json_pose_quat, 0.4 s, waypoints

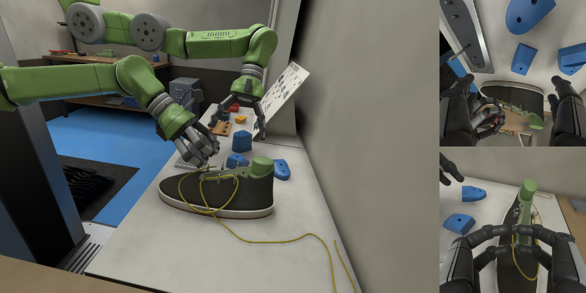R 559 1 99, 77 -9 -63, 7 -97 22, 10, tips 19 -13 131, 18 13 131, -18 15 131, -18 -13 130. L 596 146 116, -11 -43 -90, 99 -3 -11, 126, tips 18 74 147, 18 -74 147, -18 -74 147, -18 74 147. Base. Camera 639 -397 349, -14 87 -47, 98 20 7
{"right": {"position": [0.559, 0.001, 0.099], "rotation": [0.084, 0.899, 0.077, 0.423], "gripper": 0.010, "thumb": [0.019, -0.013, 0.131], "index": [0.018, 0.013, 0.131], "middle": [-0.018, 0.015, 0.131], "ring": [-0.018, -0.013, 0.130]}, "left": {"position": [0.596, 0.146, 0.116], "rotation": [0.115, 0.689, 0.688, -0.195], "gripper": 0.126, "thumb": [0.018, 0.074, 0.147], "index": [0.018, -0.074, 0.147], "middle": [-0.018, -0.074, 0.147], "ring": [-0.018, 0.074, 0.147]}, "base": [0.000, 0.000, 0.000]}

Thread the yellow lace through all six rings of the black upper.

{"right": {"position": [0.580, 0.003, 0.097], "rotation": [0.133, 0.878, 0.068, 0.454], "thumb": [0.018, -0.012, 0.131], "middle": [-0.018, 0.013, 0.131]}}
